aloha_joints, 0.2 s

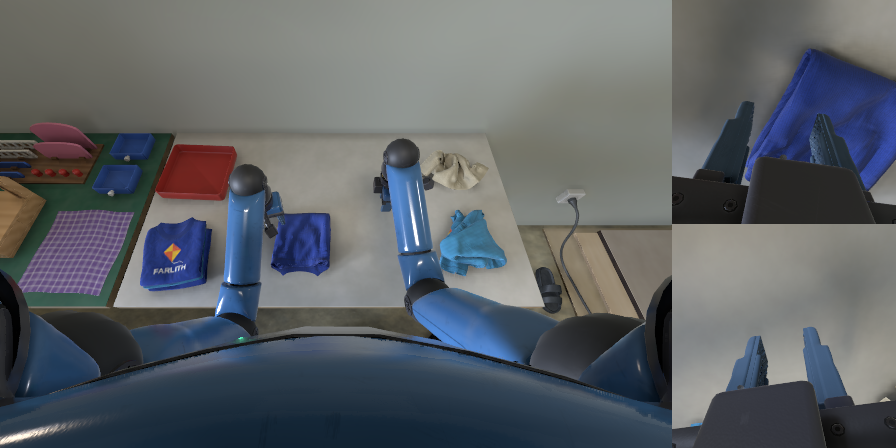R joints -9 17 99 -1 -111 -81, 538 -145 88, 9 -1 -100, 100 0 9, 33. L joints -4 6 113 0 -112 18, 473 188 82, 10 -1 -99, 24 -97 3, 51. Torso joints 658. Base. Camera 95 0 784, 47 0 -88, 1 -100 0
[-0.069, 0.103, 1.966, 0.000, -1.963, 0.311, 0.54, -0.164, 0.298, 1.723, -0.023, -1.934, -1.415, 0.36, 0.658, 0.000, 0.000, 0.000]

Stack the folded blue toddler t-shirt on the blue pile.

[-0.031, 0.112, 1.953, 0.001, -1.961, 0.141, 0.50, -0.164, 0.298, 1.723, -0.023, -1.934, -1.415, 0.36, 0.658, 0.000, 0.000, 0.000]
